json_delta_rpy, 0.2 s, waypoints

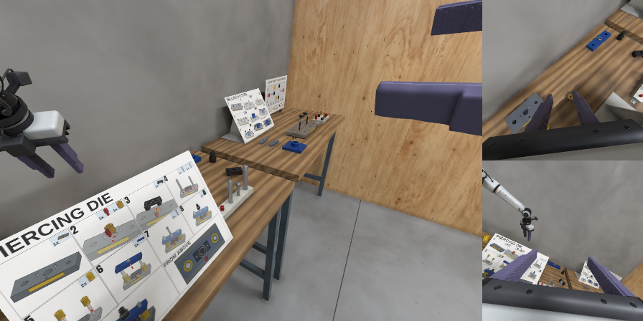R 370 -129 1395, 67 74 -7, 69 -59 42, 128. L 555 477 1142, 46 20 -86, 42 -91 2, 50. Base. Head 5 28. Camera 161 8 1398, 88 8 -47, 9 -100 0

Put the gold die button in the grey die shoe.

{"right": {"position": {"x": 0.7, "y": 0.8, "z": -0.8}}, "left": {"position": {"x": -2.8, "y": 29.9, "z": -30.0}, "rotation": {"roll": 0.0, "pitch": -0.3, "yaw": 0.5}}, "base": {"forward": 0.4, "left": -0.1, "turn_left": 0.0}}
